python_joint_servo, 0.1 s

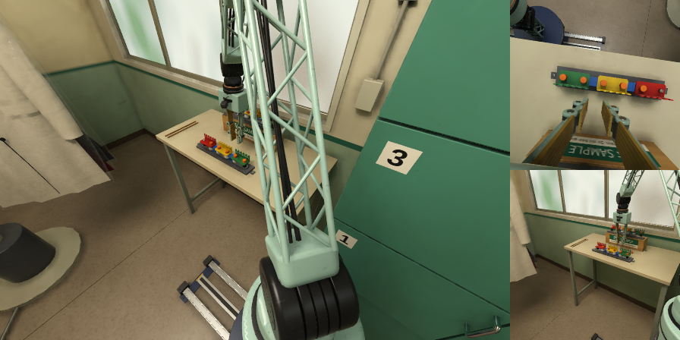R joints 38 34 104 1 42 -129, 622 -461 119, 2 0 -100, 100 0 2, 36. Torso joints 80. Base. Camera 31 144 665, 45 -58 -68, -79 -61 0
arm.servo_j([0.667, 0.586, 1.818, 0.020, 0.726, -2.249])
arm.gripper.move(0.036)
torso.move(0.080)
base.move(0.000, 0.000, 0.000)

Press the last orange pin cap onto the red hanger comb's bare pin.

arm.servo_j([0.734, 0.585, 1.840, 0.001, 0.714, -2.301])
